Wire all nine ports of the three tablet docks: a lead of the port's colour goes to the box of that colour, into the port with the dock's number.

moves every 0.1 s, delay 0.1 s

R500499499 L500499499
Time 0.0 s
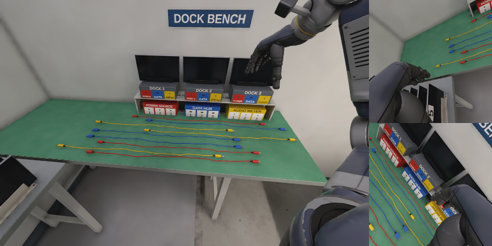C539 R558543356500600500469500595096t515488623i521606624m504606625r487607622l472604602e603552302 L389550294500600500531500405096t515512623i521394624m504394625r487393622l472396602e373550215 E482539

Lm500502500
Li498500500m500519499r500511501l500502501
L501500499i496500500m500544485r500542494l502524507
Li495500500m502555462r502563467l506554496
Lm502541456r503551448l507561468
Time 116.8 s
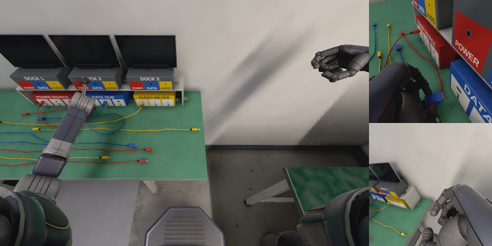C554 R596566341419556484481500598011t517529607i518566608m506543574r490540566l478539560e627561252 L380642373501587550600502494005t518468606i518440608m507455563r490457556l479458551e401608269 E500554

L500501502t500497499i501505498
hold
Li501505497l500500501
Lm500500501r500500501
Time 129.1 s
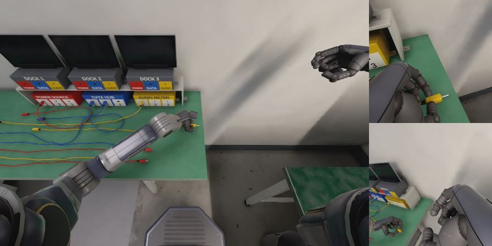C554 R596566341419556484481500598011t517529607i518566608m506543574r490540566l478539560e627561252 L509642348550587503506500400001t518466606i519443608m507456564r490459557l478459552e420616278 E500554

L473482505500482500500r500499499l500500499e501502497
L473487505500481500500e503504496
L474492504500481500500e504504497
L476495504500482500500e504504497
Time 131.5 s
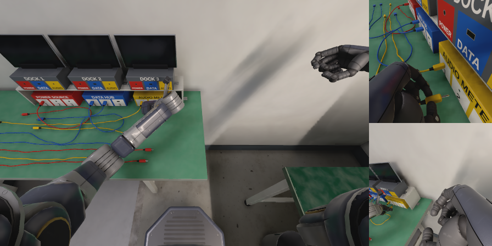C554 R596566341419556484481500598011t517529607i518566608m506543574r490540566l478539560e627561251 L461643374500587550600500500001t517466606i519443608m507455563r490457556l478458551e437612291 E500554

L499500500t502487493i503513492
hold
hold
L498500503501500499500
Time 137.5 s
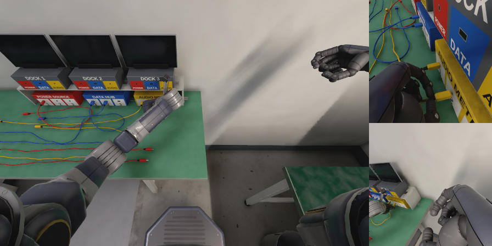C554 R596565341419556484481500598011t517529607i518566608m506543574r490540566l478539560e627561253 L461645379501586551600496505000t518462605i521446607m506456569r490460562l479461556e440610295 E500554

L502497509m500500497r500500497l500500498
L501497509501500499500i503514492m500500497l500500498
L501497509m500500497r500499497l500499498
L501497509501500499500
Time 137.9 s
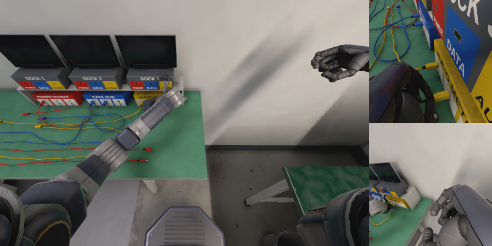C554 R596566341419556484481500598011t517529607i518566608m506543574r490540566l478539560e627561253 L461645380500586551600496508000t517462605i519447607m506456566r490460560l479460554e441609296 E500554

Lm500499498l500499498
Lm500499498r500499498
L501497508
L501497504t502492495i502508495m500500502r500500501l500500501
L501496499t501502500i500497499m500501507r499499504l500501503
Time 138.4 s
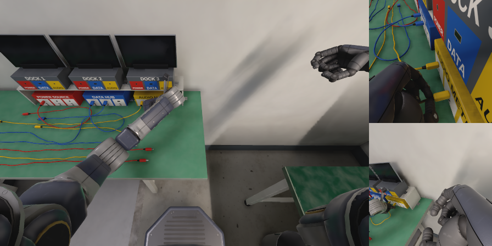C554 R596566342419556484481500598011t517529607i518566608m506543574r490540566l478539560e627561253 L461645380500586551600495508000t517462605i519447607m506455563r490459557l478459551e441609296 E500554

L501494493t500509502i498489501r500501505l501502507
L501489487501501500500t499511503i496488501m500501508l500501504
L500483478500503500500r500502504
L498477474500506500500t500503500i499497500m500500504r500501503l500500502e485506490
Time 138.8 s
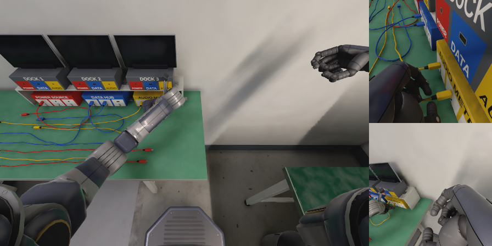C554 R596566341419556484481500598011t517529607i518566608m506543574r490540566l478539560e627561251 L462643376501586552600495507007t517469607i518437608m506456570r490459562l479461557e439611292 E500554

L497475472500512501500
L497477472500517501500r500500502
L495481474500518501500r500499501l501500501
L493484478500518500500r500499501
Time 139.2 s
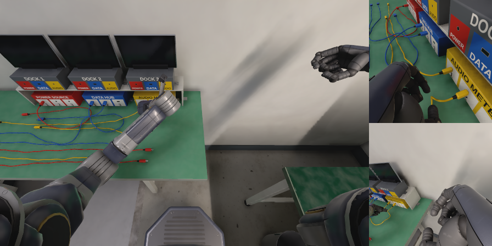C554 R596566341419556484481500598011t517529607i518566608m506543574r490540566l478539560e627561251 L462634366507586551600496494011t517472607i517434608m506456574r490460565l478461558e431615285 E500554

L489489483500518500500l500500501e479509475
L485494488500519501500e479508472
L482499492500519501500e482508469
L480502495500518500500e485508468
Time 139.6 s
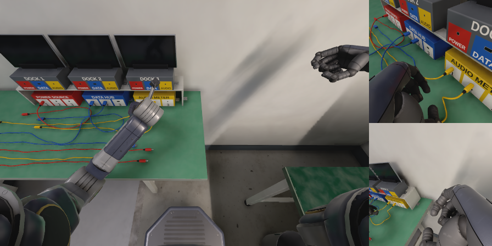C554 R596566341419556484481500598011t517529607i518566608m506543574r490540566l478539560e627561252 L458628357522586547593497463012t517472607i517434608m506456574r490460566l479461560e422620274 E500554

L479502496500518500500e487507468
L479501496501519500500e489505469
L479502496501519501500
L479502496501518501500
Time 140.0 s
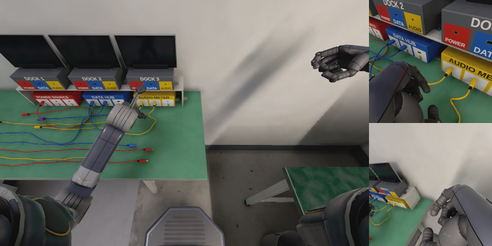C554 R596566341419556484481500598011t517529607i518566608m506543574r490540566l478539560e627561252 L450628355534586539579497438012t517472607i517434608m506456574r490460566l478461560e417623260 E500554

L479502496500518500500
L480503496500519500500
L480504494500519501500e484493484
L482505490500519501500e483492484
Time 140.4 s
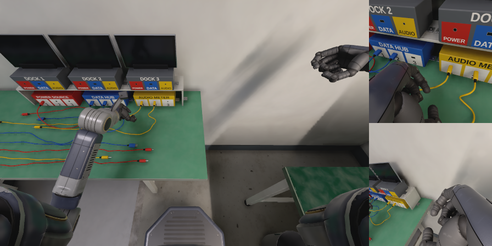C554 R596566341419556484481500598011t517529607i518566608m506543574r490540566l478539560e627561252 L442630353543586529558498419012t517472607i517434608m506456574r490460566l478461560e412622250 E500554

L484506486500519500500e487494483
L486508482501518500500e490495481
L489509477501518501500e493496479
L491511472500519501500
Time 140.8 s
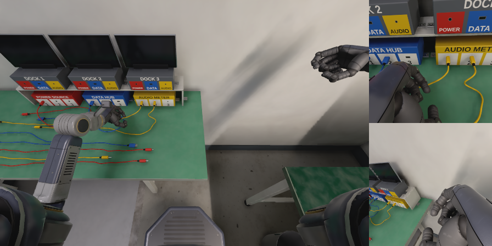C554 R597566341419556484481500598011t517529607i518566608m506543574r490540566l478539560e627561252 L435632347548586517534499406012t517472607i517434608m506456574r490460566l478461560e407620242 E500554

L494513469500518500500
L496513470500516500500
L498510474500513501500
L498508480500509501500
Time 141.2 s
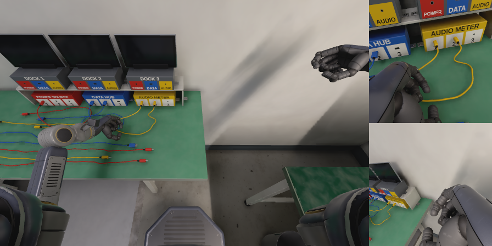C554 R597566341419556484481500598011t517529607i518566608m506543574r490540566l478539560e627561252 L432638335550586504508500400012t517472607i517434608m506456574r490460566l478461560e407619232 E500554

L499504489500505500500
hold
hold
hold
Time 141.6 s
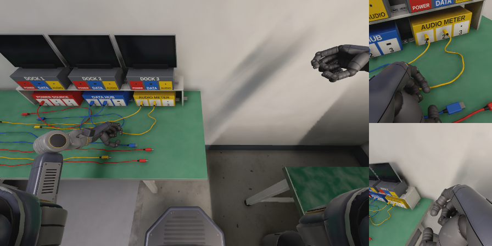C554 R596566341419556484481500598011t517529607i518566608m506543574r490540566l478539560e627561252 L432640329550587500499501400012t517472607i517434608m506456574r490460566l478461560e409620229 E500554

hold
Le495496500
Le484489497
L499500499500500500500e475481495
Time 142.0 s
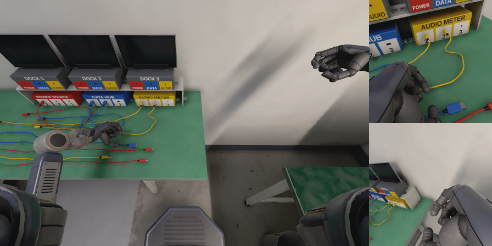C554 R596566341419556484481500598011t517529607i518566608m506543574r490540566l478539560e627561252 L432640329550587500499500400012t517472607i517434608m506456574r490460566l478461560e408619229 E500554

Le472476496
Le472474497
Le473473499
Le474471501
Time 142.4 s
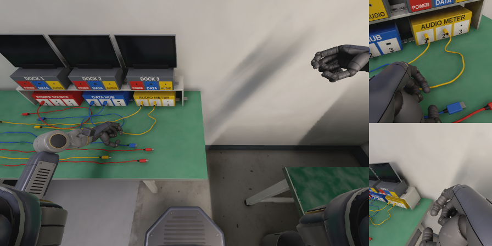C554 R597566341419556484481500598011t517529607i518566608m506543574r490540566l478539560e627561252 L432640329550587500499500400012t517472607i517434608m506456574r490460566l478461560e396609227 E500554

Le476470502
Le480473504
hold
hold
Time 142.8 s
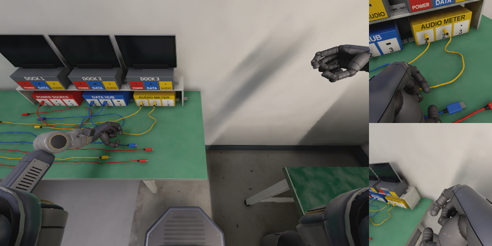C554 R597566341419556484481500598011t517529607i518566608m506543574r490540566l478539560e627561252 L432640329550587500499500400012t517472607i517434608m506456574r490460566l478461560e386597228 E500554

hold
hold
L506507497500501500500
L513516495500502500500
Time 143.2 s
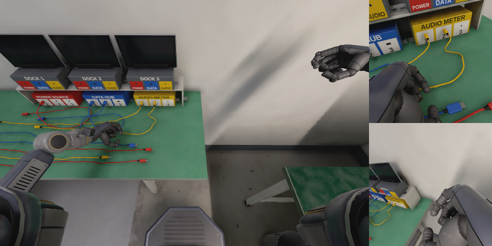C554 R597566341419556484481500598011t517529607i518566608m506543574r490540566l478539560e627561252 L432640329550587500499500400012t517472607i517434608m506456574r490460566l478461560e385596228 E500554

L517521494500502500500e506508501
L518522494500502500500e506508501
L513519495
L508514497
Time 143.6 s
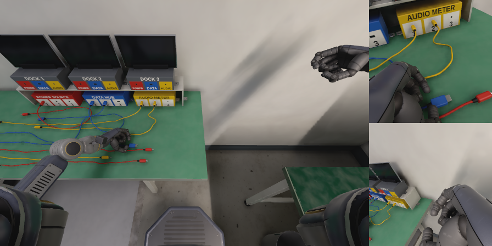C554 R597566341419556484481500598011t517529607i518566608m506543574r490540566l478539560e627561252 L440650327550587498496500400012t517472607i517434608m506456574r490460566l478461560e388600228 E500554

L503507499
hold
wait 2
L500501499t500495500i500505500
hold
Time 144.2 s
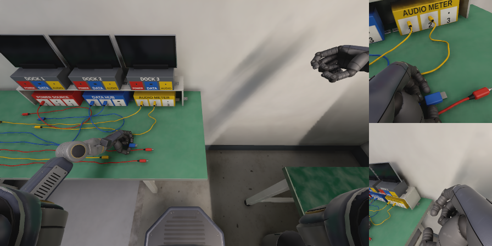C554 R596566341419556484481500598011t517529607i518566608m506543574r490540566l478539560e627561252 L441652327550587498496500400012t517472606i517434608m506456574r490460566l478461560e389602228 E500554

Li500505500
Lt500501500i501505500
Li501505500
Li500501500
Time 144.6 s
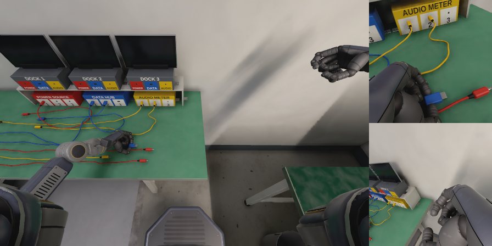C554 R596566341419556484481500598011t517529607i518566608m506543574r490540566l478539560e627561252 L441652327550587498496500400007t517470607i518439608m506456574r490460566l478461560e389602228 E500554

Lt500496499i500503498m500500499r500500499l500500499
Lt501491497i501506496m500500497r500500497l501500497
L499499499t501489496i502509495
L499490500m500500497r500500497l501499497
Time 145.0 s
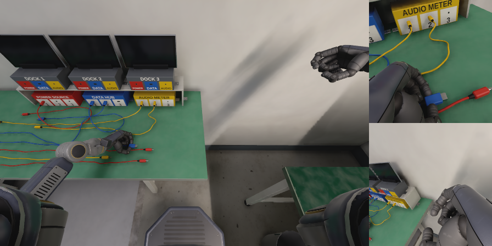C554 R596566341419556484481500598011t517529607i518566608m506543574r490540566l478539560e627561252 L441652327550587498496500400006t518470606i518441608m506456574r490460565l478461559e389602228 E500554

L499479502500498500500t500490496m500500497r500500497l501499497
L495477506500492500500t500493497i501507497m500500497
L490482510500486500500t500496498i501505498m500500497r500500497l500500498
L487489512501483500500m500500497r500500497l500500498
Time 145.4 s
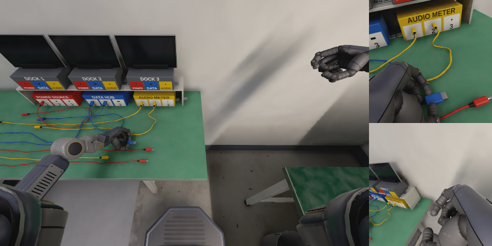C554 R596566341419556484481500598011t517529607i518566608m506543574r490540566l478539560e627561252 L440646328550587500501500400005t518468607i519441608m506456569r491460561l479460555e388600228 E500554

L487494514501482500500i500506497m500500497l500500498
L487497514500481500500m500500497r499499498l500499498
L487497515500481500500
L487497514500481500500
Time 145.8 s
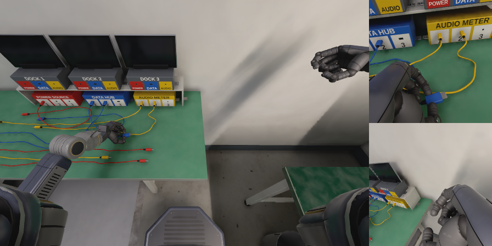C554 R597566341419556484481500598011t517529607i518566608m506543574r490540566l478539560e627561252 L434642335548587514528500404005t518468607i518440609m506456565r490460558l479460552e393606227 E500554

L487497514500481501500i501506497m500499499r500499499
L487497514501481501500e518519512
L487497515501481500500r500498499e518517515
L487497515500481500500l500499500e518515517
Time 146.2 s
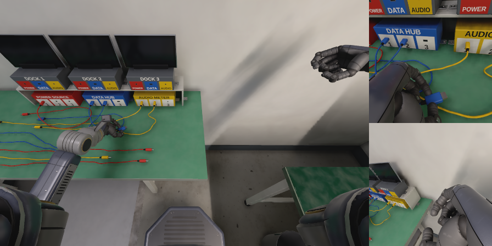C554 R596566341419556484481500598011t517529607i518566608m506543574r490540566l478539560e627561252 L428641342542587527554500416005t518468607i518440609m506455564r490458557l479459552e401615231 E500554

L488497514500481501500e516513520
L488497514500481501500e513510521
L487497515501481500500e510507523
L487497515501481500500e506503525
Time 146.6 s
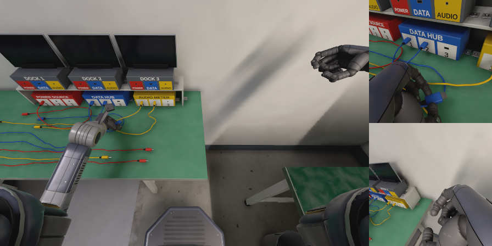C554 R596566341419556484481500598011t517529607i518566608m506543574r490540566l478539560e627561252 L423640349532587538576500435005t518468607i518440609m506455564r490457557l478458552e408620239 E500554

L488497514500480501500e503500528
L488496515500481501500e500497530
L488497516500481500500e499495530
L489499517501482500500e499492531
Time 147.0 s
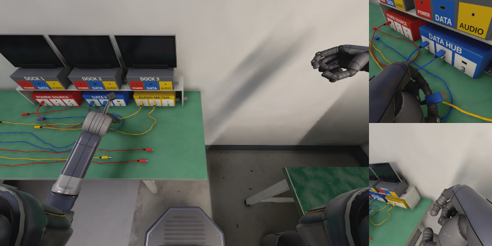C554 R596566341419556484481500598011t517529607i518566608m506543574r490540566l478539560e627561252 L417638357519587546591501460005t518468607i518440609m506455564r490457557l478458552e410621251 E500554

L492501518501483501500e499491532
L495504520500485501500
L498506521500487500500
L499508521501488500500
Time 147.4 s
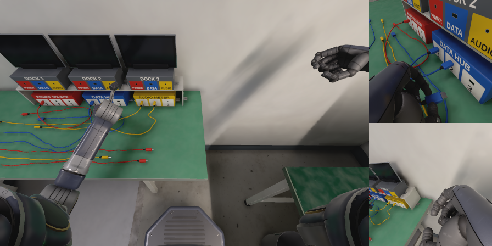C554 R596566341419556484481500598011t517529607i518566608m506543574r490540566l478539560e627561252 L413639364508587549598502482005t518468607i518440609m506455564r490457557l478458552e410617265 E500554

L500508521501489500500
L500507519500491500500
L500506515500492500500
L500503508
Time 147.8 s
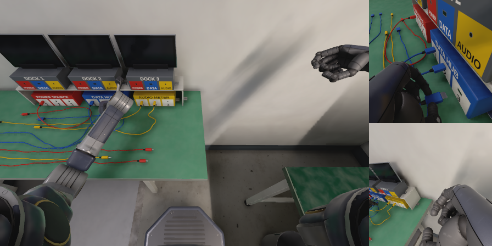C554 R596566341419556484481500598011t517529607i518566608m506543574r490540566l478539560e627561252 L413642374499587550600502499005t518468607i518440609m506455564r490457557l478458552e413613277 E500554

hold
hold
hold
hold
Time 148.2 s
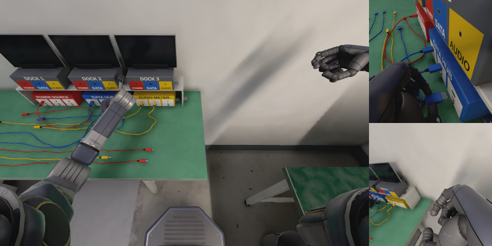C554 R596566341419556484481500598011t517529607i518566608m506543574r490540566l478539560e627561251 L413644377496587550600502505005t518468607i518440609m506455564r490457557l478458552e414612280 E500554

hold
Lt499497498
L499501499
hold
hold
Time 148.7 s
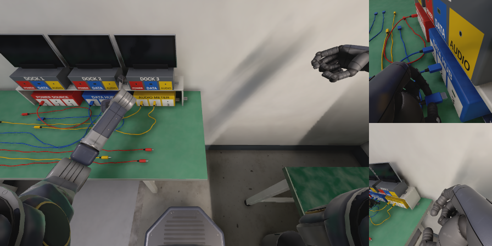C554 R596566341419556484481500598011t517529607i518566608m506543574r490540566l478539560e627561251 L413644377496587550600502505005t518468607i518440609m506455564r490457557l478458552e414612280 E500554

L500499499
hold
L500499501
L500499505
L500499507
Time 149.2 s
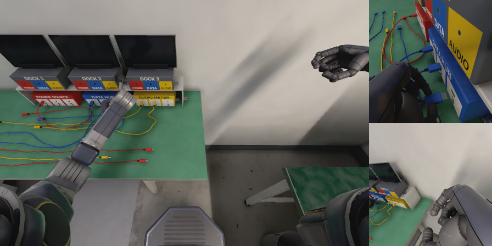C554 R596566341419556484481500598011t517529607i518566608m506543574r490540566l478539560e627561252 L413644378496587550600502505005t517468607i518440609m506455564r490457557l478458552e415612280 E500554

L499499506
L499499505500501500500
L499499504
L500499503
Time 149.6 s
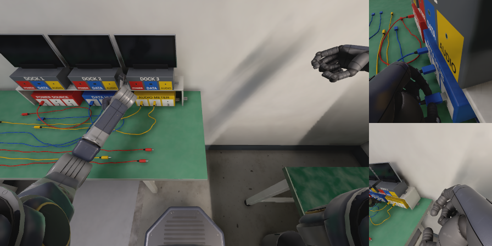C554 R596566341419556484481500598011t517529607i518566608m506543574r490540566l478539560e627561251 L413644380497587550600502504005t517468607i518440609m506455564r490457557l478458552e415610283 E500554

L500499501500500500500t500496498e499496504
Li501508496e498496503
Lt501494497i502509495m500500499l500500499
hold
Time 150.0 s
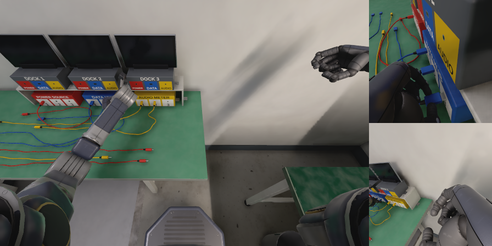C554 R596566341419556484481500598011t517529607i518566608m506543574r490540566l478539560e627561252 L413644381496587550600502504005t517468607i518440609m506455564r490457557l478458552e415609284 E500554

Lt501492496i502510494r500500499
Li502511494
hold
hold
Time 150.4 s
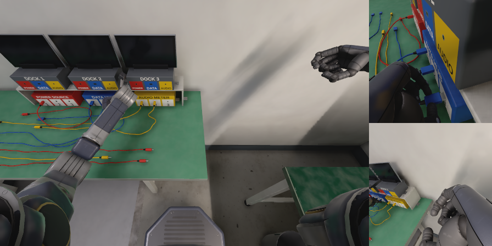C554 R596566341419556484481500598011t517529607i518566608m506543574r490540566l478539560e627561252 L413644381496587550600502504005t517468607i518440608m506455563r490457556l478458551e415609284 E500554

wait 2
Lt501486492i503516490m500500501r500500501l501500501
Lt503479487i505522484
L500500502t503478487
L501500503i504523484r500500499
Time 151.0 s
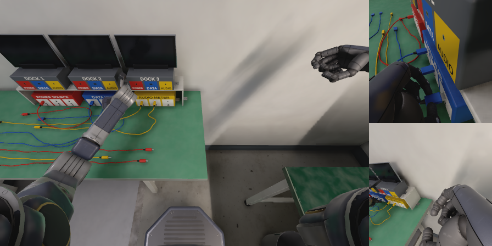C554 R596566341419556484481500598011t517529607i518566608m506543574r490540566l478539560e627561252 L413644381496587550600502504005t517467606i519440608m506455563r490457557l478458551e415609284 E500554

L501499504m500500499
L501499504l500500499
L501499505
L501498506500500499500
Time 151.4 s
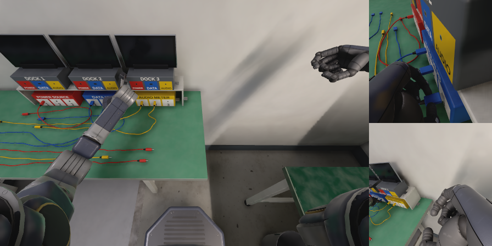C554 R597566341419556484481500598011t517529607i518566608m506543574r490540566l478539560e627561252 L413644382496587549600502504005t516467606i518440609m506455563r490457556l478458551e415609285 E500554

L502498505501500497500
L501499503
L501500502500500501500
L501500502500500505500
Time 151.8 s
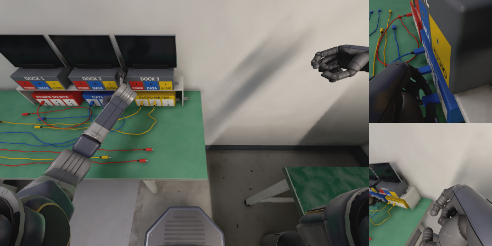C554 R596566341419556484481500598011t517529607i518566608m506543574r490540566l478539560e627561252 L413643383498587550600500505004t515467606i518440609m506455563r490457556l478458551e415608285 E500554

L501500502500501503500
L501500502500501499500
hold
hold
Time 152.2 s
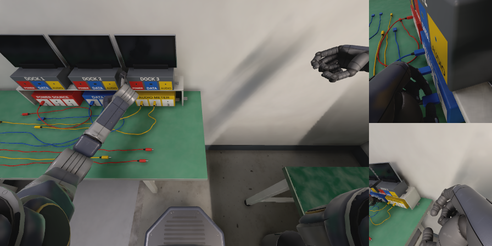C554 R596566341419556484481500598011t517529607i518566608m506543574r490540566l478539560e627561252 L413644383496587549600502505004t515467606i518440609m506455563r490457556l478458551e416608286 E500554

Lt504483491i504519488
L501500501t501494498i501507497
L500500500t500501500i500499500
L499501499t500502500i500498500
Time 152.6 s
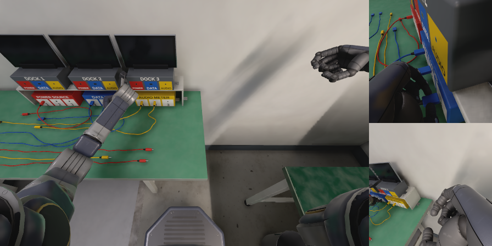C554 R596566341419556484481500598011t517529607i518566608m506543574r490540566l478539560e627561252 L413644383496587550600502505005t515467606i518440609m506455563r490457556l478458551e416608286 E500554

L499501498500501500500t500504500i500496500
L499501496
L499501492500502499500t500501500
L499502488500503499500t501499500i500499499m500501504r500500503l500501503
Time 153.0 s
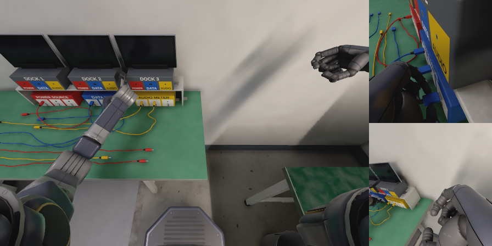C554 R596566341419556484481500598011t517529607i518566608m506543574r490540566l478539560e627561251 L413644382497587550600502503010t515471606i518436609m506455563r490457556l478458551e415609284 E500554

L500502487500503499500t502499500m500501506r500501504
L500501489500502499500i500500499m500500506r500502507l501502506
L500501494500501499500m500500506l500501503
Lt501500500m500500506r500500504
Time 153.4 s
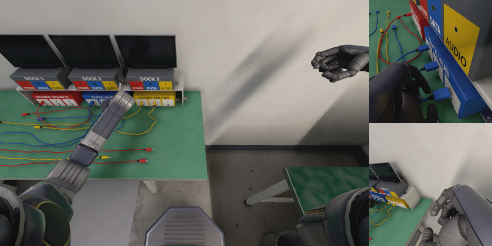C554 R596566341419556484481500598011t517529607i518566608m506543574r490540566l478539560e627561252 L414645377500587550600500500009t517470606i518435608m506456569r490459561l478460555e414612279 E500554

L499500499r500500502l500500502
Lr500500502
hold
Lr500500502l500500502
Lt500495500i500505500l501501502
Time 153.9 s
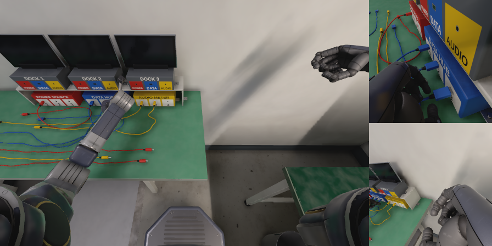C554 R596566341419556484481500598011t517529607i518566608m506543574r490540566l478539560e627561252 L414645377500587550600500499009t517470606i518435608m506456574r490459565l478460558e414612279 E500554

L498499499
Li500505500
Li501505500
L500500500i501505500
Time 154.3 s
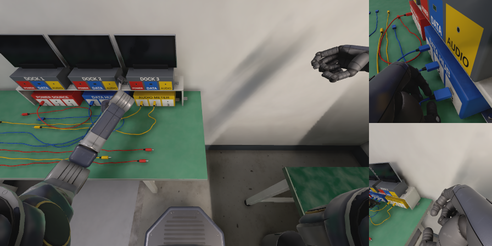C554 R596566341419556484481500598011t517529607i518566608m506543574r490540566l478539560e627561251 L413645377500587550600500499002t517465606i518441608m507456574r490459566l479461560e414612278 E500554

Lt500499500i501505500
L501500502500499499500t500498500i500505500
L501499503500497498500t500497500i500500499
L502499504500497498500t500499500
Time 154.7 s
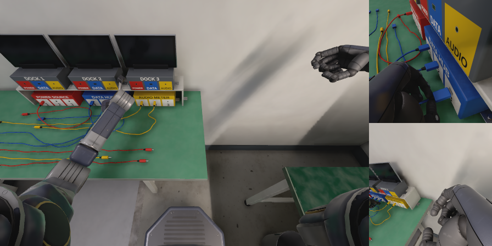C554 R596566341419556484481500598011t517529607i518566608m506543574r490540566l478539560e627561252 L414645378500587549600499501000t517464607i519445609m507456574r490459566l479461560e414612279 E500554

L502499506500498498500t501496497i501507496m500500499r500500499l500500499
L501498507500498499500t502491494i502513493m500500497r500500497l500500497
L502498508501498499500t503487492i503516491l501500497
L502499508501498498500m500500497r500500497
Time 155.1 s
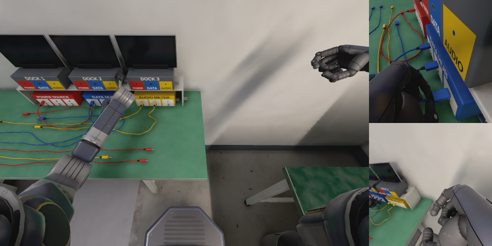C554 R597566341419556484481500598011t517529607i518566608m506543574r490540566l478539560e627561252 L414645379500587549600497506000t517462605i520446607m507456572r490459564l479461558e415611282 E500554

L503497509501499499500m500500497r500500497l501499497
Lm500500497
L503497508501501500500m500500497r500500497l500500498
Lm500500497r500500497l500500498
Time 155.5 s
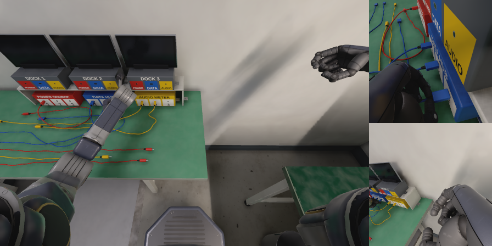C554 R597566341419556484481500598011t517529607i518566608m506543574r490540566l478539560e627561253 L414645380500587549599495509000t516461604i519446607m507456568r490459561l479460555e416610284 E500554

hold
Lm500500497r499499497l500499498
L503497505t503490495i502512494m500500499r499500499l500500499
L503497500t502497498i500504497m500500503r500500502l500500502e497498500
L503496495t502505502i499494500m500500506r500501506l500501506
